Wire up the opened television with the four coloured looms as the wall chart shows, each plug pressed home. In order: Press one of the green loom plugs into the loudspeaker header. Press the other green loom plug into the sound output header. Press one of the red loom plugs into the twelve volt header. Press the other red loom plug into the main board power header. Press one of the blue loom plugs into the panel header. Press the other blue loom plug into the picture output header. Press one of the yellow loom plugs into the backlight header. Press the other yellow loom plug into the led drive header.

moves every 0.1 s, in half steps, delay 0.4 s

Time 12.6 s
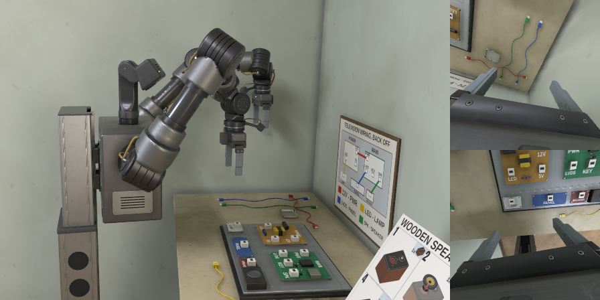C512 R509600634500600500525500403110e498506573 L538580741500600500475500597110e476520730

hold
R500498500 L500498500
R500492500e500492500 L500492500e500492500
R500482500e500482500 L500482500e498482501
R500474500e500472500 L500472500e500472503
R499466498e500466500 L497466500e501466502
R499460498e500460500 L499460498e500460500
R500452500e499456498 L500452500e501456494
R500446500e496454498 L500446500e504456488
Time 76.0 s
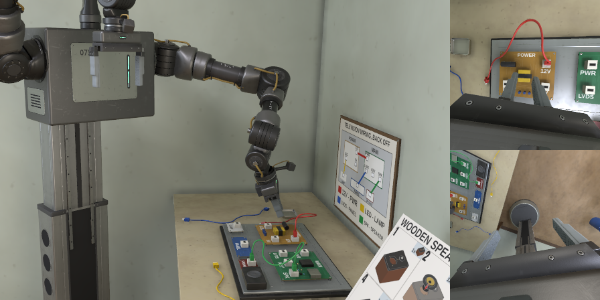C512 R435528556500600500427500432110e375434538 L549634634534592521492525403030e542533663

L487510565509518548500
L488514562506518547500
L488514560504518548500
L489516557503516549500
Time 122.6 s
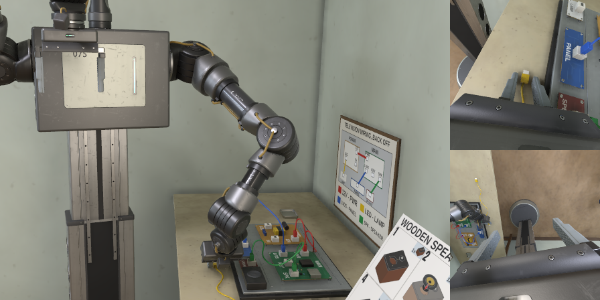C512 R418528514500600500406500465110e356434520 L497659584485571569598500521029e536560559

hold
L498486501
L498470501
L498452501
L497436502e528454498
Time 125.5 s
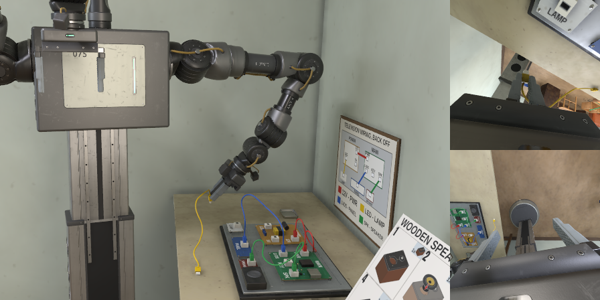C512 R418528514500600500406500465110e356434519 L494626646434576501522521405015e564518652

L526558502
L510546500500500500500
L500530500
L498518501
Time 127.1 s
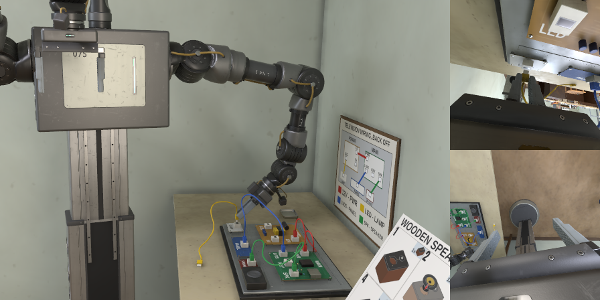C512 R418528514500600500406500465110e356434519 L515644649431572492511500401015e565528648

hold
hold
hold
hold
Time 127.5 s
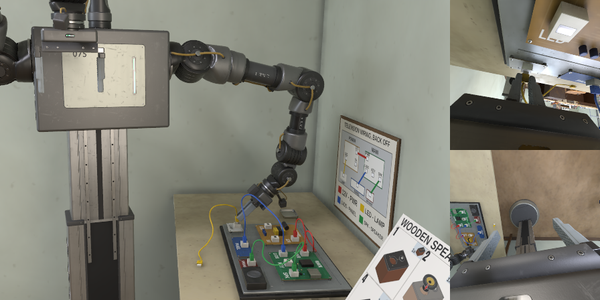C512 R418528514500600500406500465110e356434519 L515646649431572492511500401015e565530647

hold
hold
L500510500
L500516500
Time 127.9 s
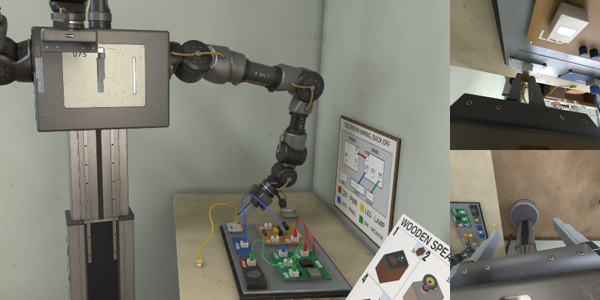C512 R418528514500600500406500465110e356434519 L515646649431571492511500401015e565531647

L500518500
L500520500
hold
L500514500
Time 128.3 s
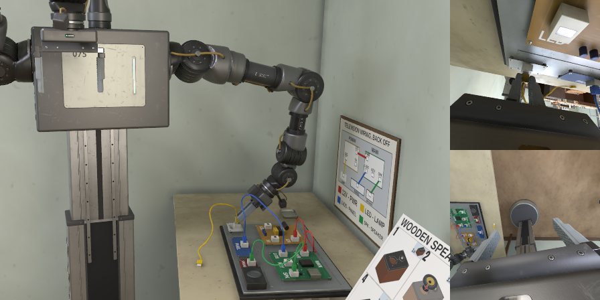C512 R418528514500600500406500465110e356434519 L515647649430571492512500401015e565531647

hold
hold
hold
L500506500
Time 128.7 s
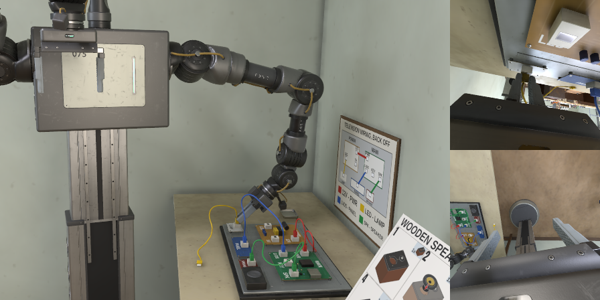C512 R418528514500600500406500465110e356434519 L515648649430571492512500401015e565532646

L500500500
L500498500
L500496500
L500494500
hold
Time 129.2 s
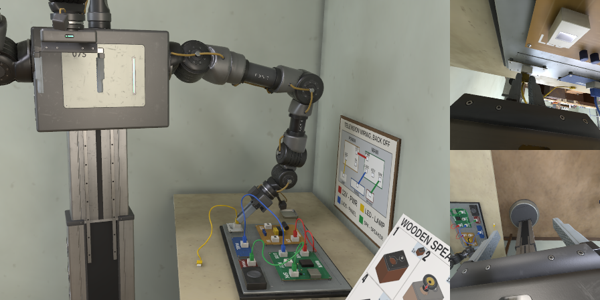C512 R418528514500600500406500465110e356434519 L515648649430571492511500401015e565532646

hold
L500502500
L500508500
L500510500
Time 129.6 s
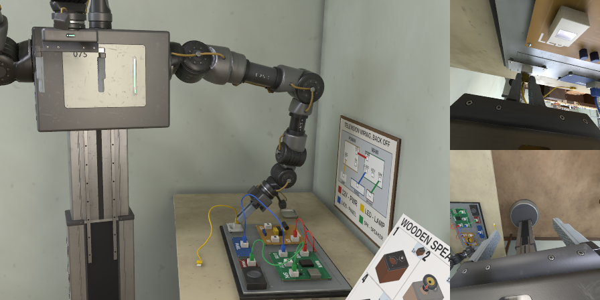C512 R419528514500600500406500465110e356434520 L515648649431572492511500401015e565531646

L500512500
hold
hold
L500506500
L500502500
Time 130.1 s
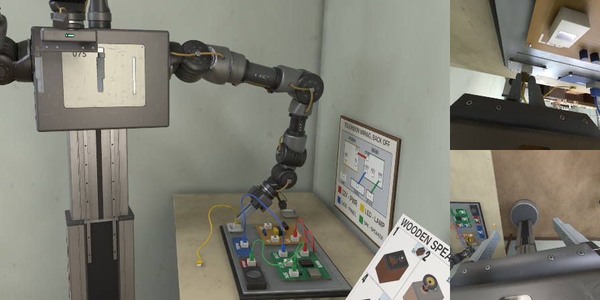C512 R418528514500600500406500465110e356434519 L515648649430571492512500401015e565532646

L500500500
hold
hold
L500500500500500500515
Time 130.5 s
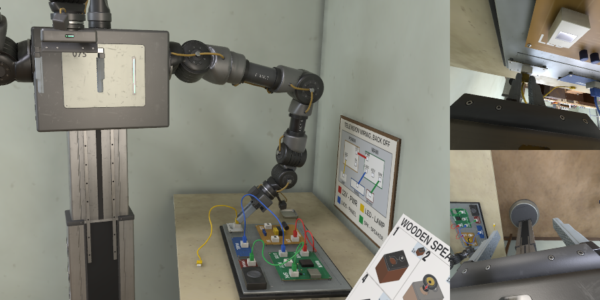C512 R418528514500600500406500465110e356434519 L515648649430571492512500401015e565532646

hold
hold
hold
L500498500
L508484501
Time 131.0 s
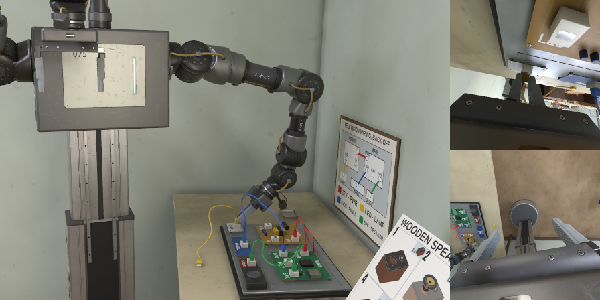C512 R418528514500600500406500465110e356434520 L515648649431572492511500401019e565532646

L518466502
L528446502
L529430499502496499500
L517424493505482494500
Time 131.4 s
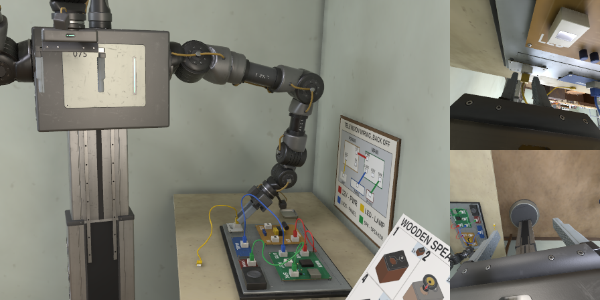C512 R418528514500600500406500465110e356434520 L515647649431572492511500401030e565532646

L497428485508466490500
L474448477508454487500e480430541
L459466470508448487500
L451480458506446488500e492486510
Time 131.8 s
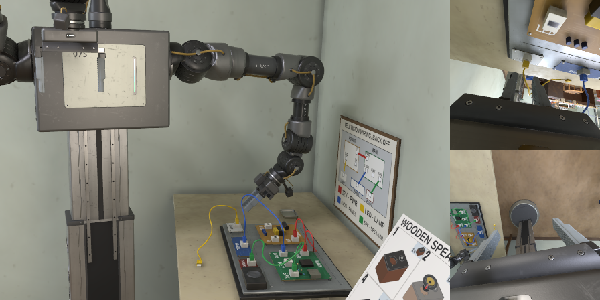C512 R419528514500600500406500465110e356434520 L521635649432573491514501401030e565520651

L448488451505446489500e505510489
L446494440501446492500e516536474
L446498430498444494500e518566470
L448504422498444497500
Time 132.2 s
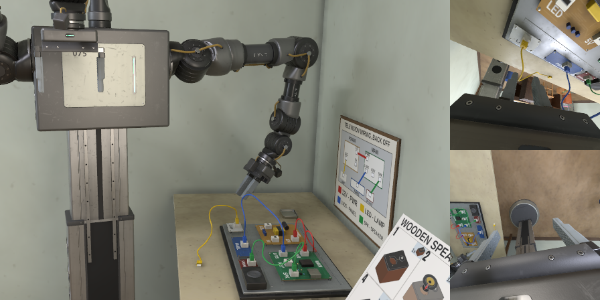C512 R418528514500600500406500465110e356434519 L515625643445580474547504412030e561505659

L449510416496446498500e501618480
L451514410494450499500e486632488
L453518408494450499500e468648496
L458524405493454500500
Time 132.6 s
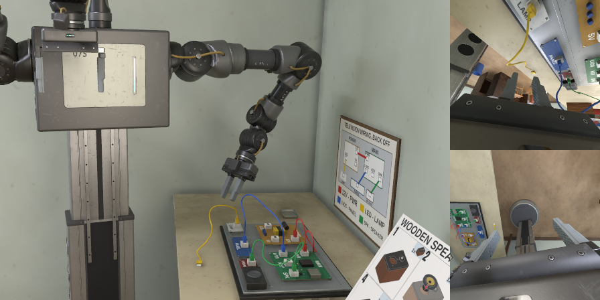C512 R418528514500600500406500465110e356434519 L503624630464583457578501438030e563512655

L459530407491458501500
L463538409490462502500e427634504
L468546415491470501500e422608513
L475552432493482500500e439578506
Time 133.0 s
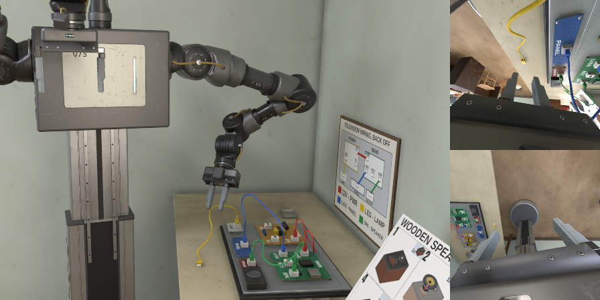C512 R418528514500600500406500465110e356434519 L494627611483581444596500471030e561538652

L482554454497492500500
L492548474
L498534487
L499518496
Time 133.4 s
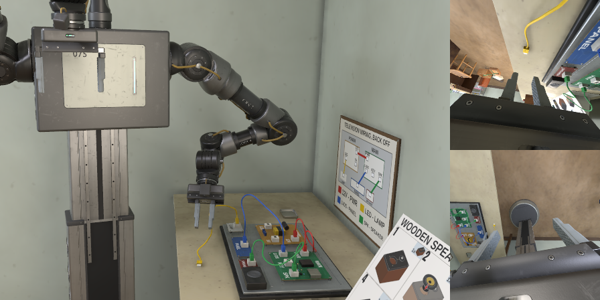C512 R418528514500600500406500465110e356434519 L487634594496578437600501494030e547566652

L500506500
hold
hold
L500514503
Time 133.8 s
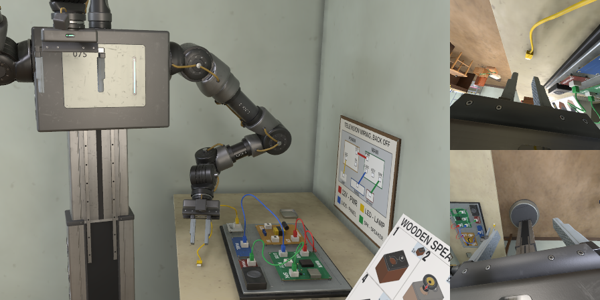C512 R418528514500600500406500465110e356434520 L485645587498577436600500498030e542574650

L500530503500502500500
L501540502
L501544502
L500540503
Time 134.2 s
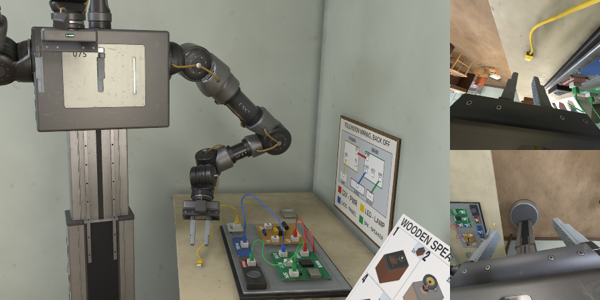C512 R418528514500600500406500465110e356434520 L485645587498577436600500498030e542574650

L498532501
L500522500502500499500
L500514500
L500506500
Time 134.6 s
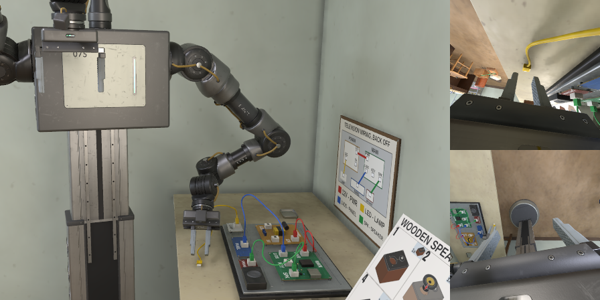C512 R418528514500600500406500465110e356434520 L485654587498577436600500497030e541576648

L500502500
hold
L500500500500500500470
hold
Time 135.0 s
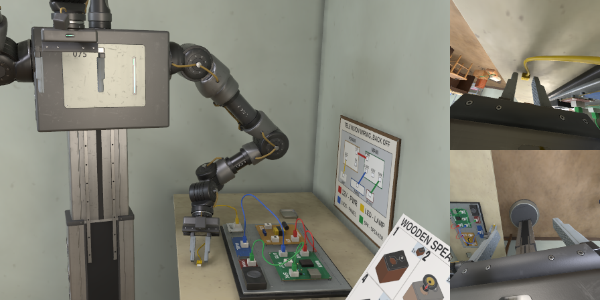C512 R418528514500600500406500465110e356434520 L485658587498577436600500497030e540578647

hold
hold
hold
hold
hold
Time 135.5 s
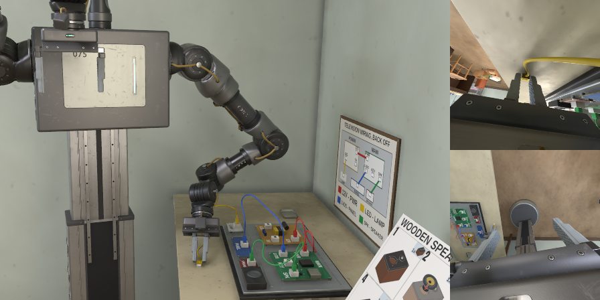C512 R418528514500600500406500465110e356434520 L485658587498577436600500497015e540578647

hold
L500488500
L500472500
L500454503
L499438506e514478512
L503418515501498504500e521466519
L508408526502494510500e528450527
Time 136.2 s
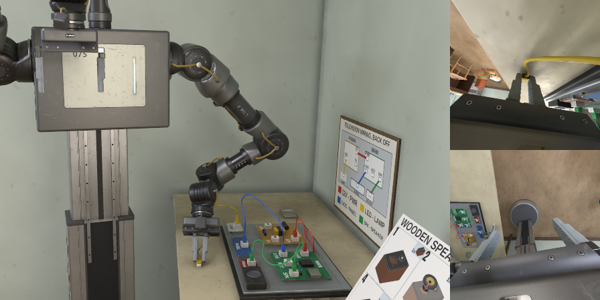C512 R418528514500600500406500465110e356434520 L485658587498577436600500497015e540577647

L516418547507484524500e546426527
L521434566511476541500
L528460578516470550500
L535482585522466553500
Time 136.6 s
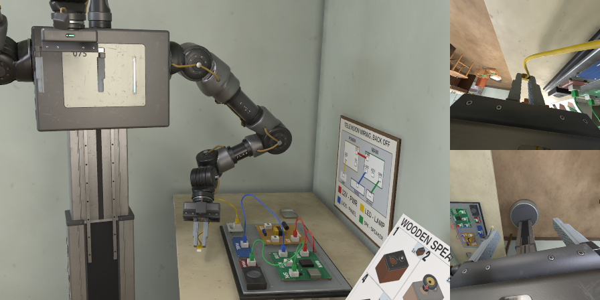C512 R418528514500600500406500465110e356434519 L485644589497578437600501497015e543572650

L545498588527466552500
L552506588529466553500
L560506585533464550500
L566502581536464548500
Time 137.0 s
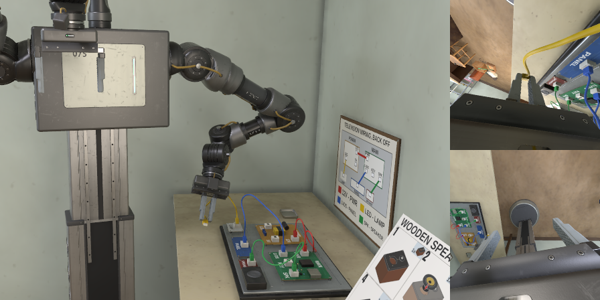C512 R418528514500600500406500465110e356434519 L489631599489580441597522511015e555552654

L572498572538464547500
L575494562541464545500
L578490555543466541500
L575488548544466538500
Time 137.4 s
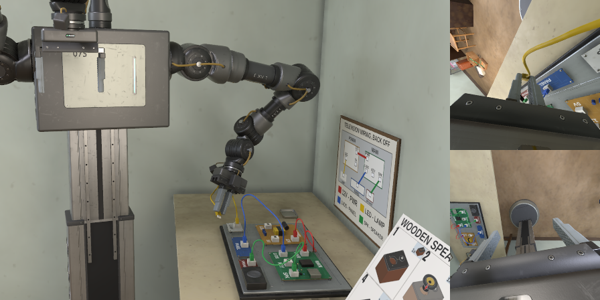C512 R418528514500600500406500465110e356434519 L500630620469583453573552545015e563527653

L571484543547466536500
L568482538549468534500
L561482535551468530500
L556488531551470528500
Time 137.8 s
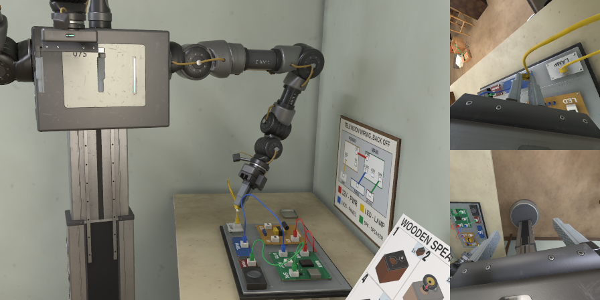C512 R418528514500600500406500465110e356434519 L516629633453582466538553575015e565511652

L554510528546474524500
L550536526538478520500
L533558519522488511500
L515568511
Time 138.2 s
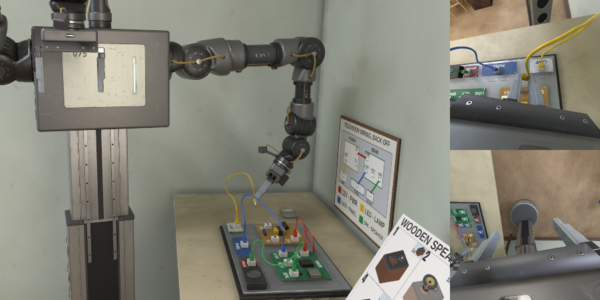C512 R418528514500600500406500465110e356434519 L530625642439577481506528596015e564505651

L503562505502502499500
L501546502
L500530500
L500518500
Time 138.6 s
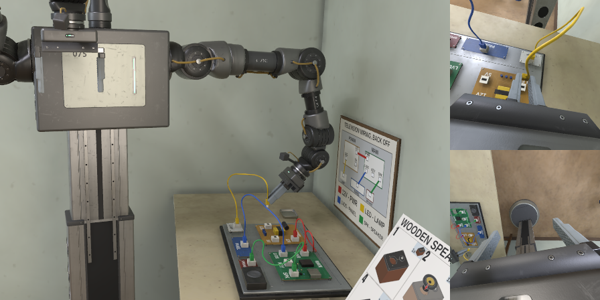C512 R418528514500600500406500465110e356434519 L541631647430571491488501599015e565517650

L498510501
hold
hold
hold
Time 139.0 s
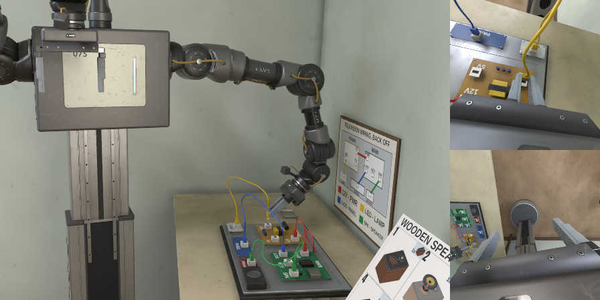C512 R418528514500600500406500465110e356434519 L541642648430571492488500599015e565528649

L500504500
L500510500
L500514500499500498500
L500514500
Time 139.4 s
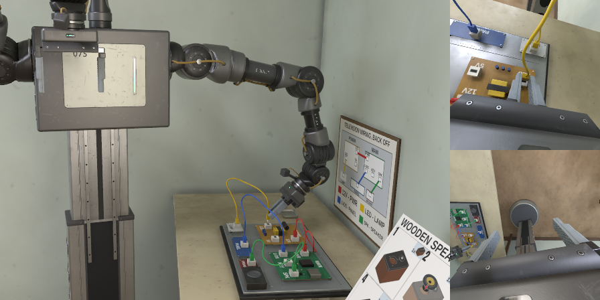C512 R418528514500600500406500465110e356434519 L541643648430571492489500599015e565529648

L500512500
L500508500
L500508500
hold
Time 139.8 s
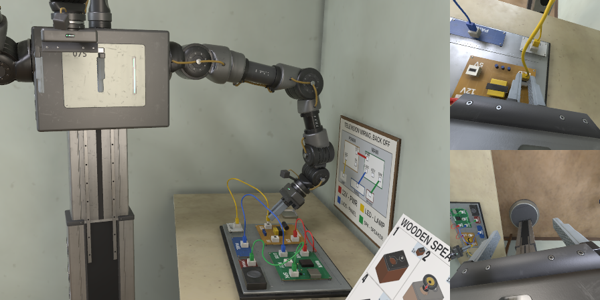C512 R418528514500600500406500465110e356434519 L541645648431572492489500599015e564530648

hold
hold
L500510500
L500514500
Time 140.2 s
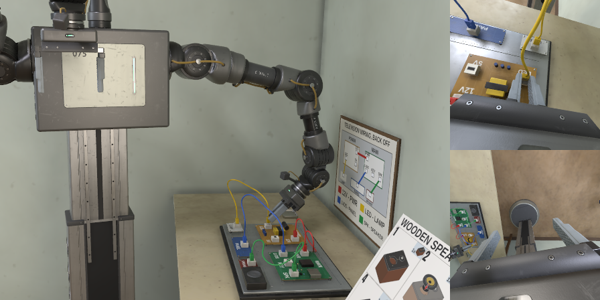C512 R418528514500600500406500465110e356434519 L541646648431572492489500599015e564532648

L500518500
L499520498
hold
hold
hold
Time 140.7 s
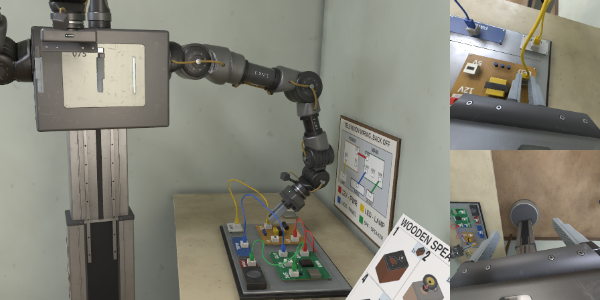C512 R418528514500600500406500465110e356434519 L542647648430571492489500599015e564533648

L500506500
L500502500
L500498500
L500496500
hold
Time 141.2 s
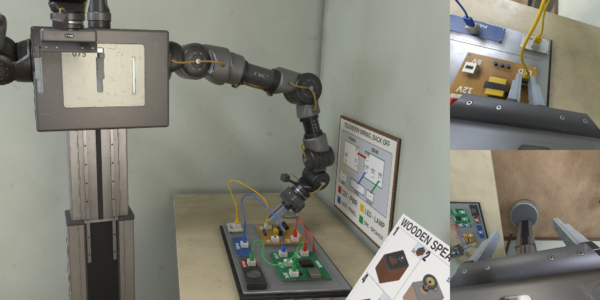C512 R418528514500600500406500465110e356434519 L542648648430571492489500599015e564534648

hold
L499498498
hold
hold
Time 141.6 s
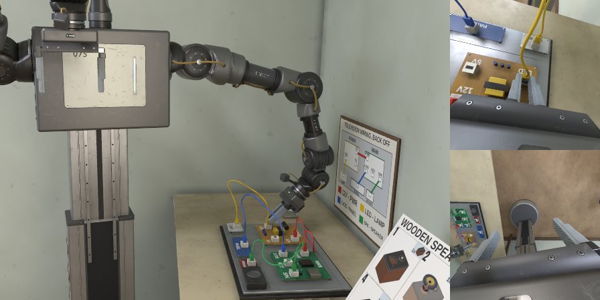C512 R419528514500600500406500465110e356434519 L542648648431572492489500599015e564533648

hold
L500500500500500500515
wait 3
L500498500
L506484501
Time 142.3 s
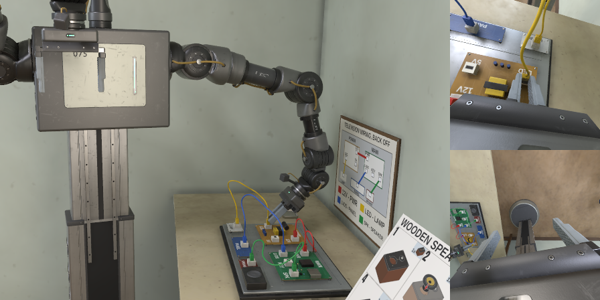C512 R419528514500600500406500465110e356434519 L541648648431572492489500599015e564533648

L517466503
L523448506
L525434507
L519422513
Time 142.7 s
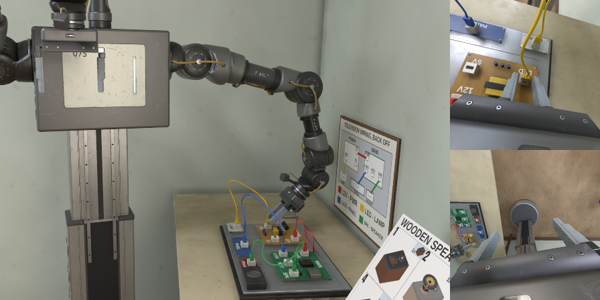C512 R418528514500600500406500465110e356434519 L542647648431572492489500599030e564533648

L511412519
L500406524
L492406527
L485408530
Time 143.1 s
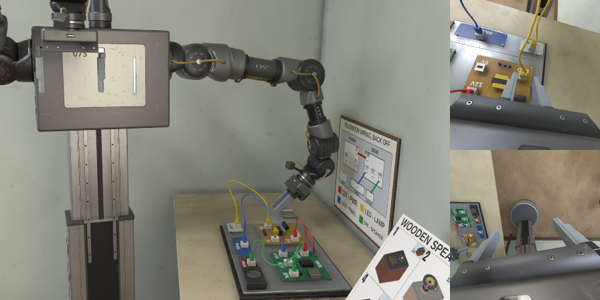C512 R418528514500600500406500465110e356434519 L547635649431572492489500599030e565524649

L479412532
L476424532
L476436529
L480462524500500503500
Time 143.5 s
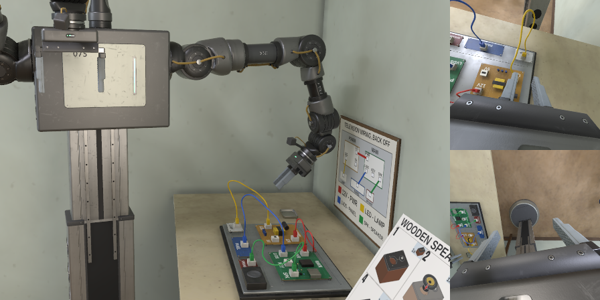C512 R418528514500600500406500465110e356434519 L546616655432573492489500599030e565504650

L485486518
L491500509
hold
hold
